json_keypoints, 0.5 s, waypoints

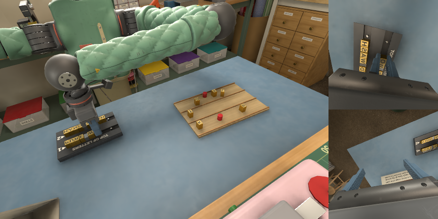R 632 -409 273, 0 0 -100, 0 100 0, 110. L 680 -65 43, -1 1 -100, 99 12 -1, 17. Camera 1119 37 442, -72 22 -66, 36 93 -8
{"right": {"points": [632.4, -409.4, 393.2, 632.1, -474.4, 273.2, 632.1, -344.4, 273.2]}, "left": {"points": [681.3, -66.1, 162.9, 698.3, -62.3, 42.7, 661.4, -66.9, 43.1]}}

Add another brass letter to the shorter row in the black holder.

{"right": {"points": [632.3, -409.3, 393.2, 632.0, -474.6, 273.4, 632.1, -344.6, 273.1]}, "left": {"points": [680.1, -67.3, 154.9, 694.1, -64.7, 34.8, 664.1, -68.4, 35.0]}}
